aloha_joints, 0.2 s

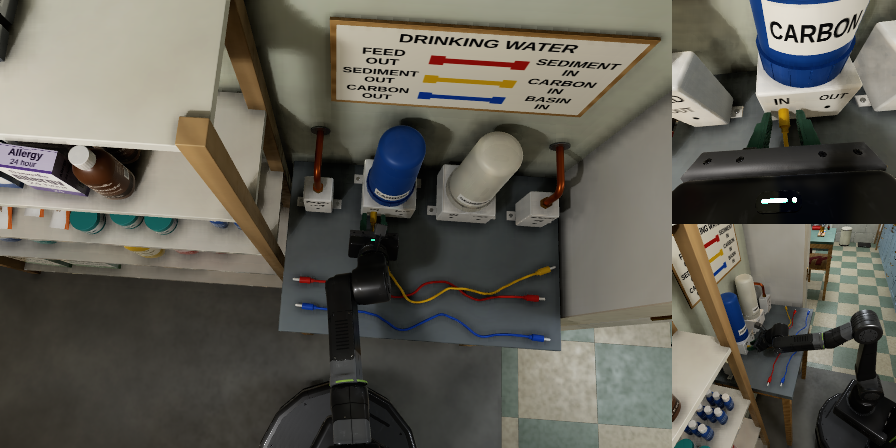R joints -32 24 80 -14 25 17, 652 268 50, 71 32 -62, 41 -91 0, 34. Torso joints 175. Base. Camera 339 200 1295, 20 11 -97, 48 -87 0
[-0.558, 0.417, 1.395, -0.243, 0.443, 0.301, 0.31, 0.175, 0.000, 0.000, 0.000]

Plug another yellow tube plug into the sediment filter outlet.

[-0.557, 0.413, 1.393, -0.237, 0.449, 0.294, 0.31, 0.175, 0.000, 0.000, 0.000]
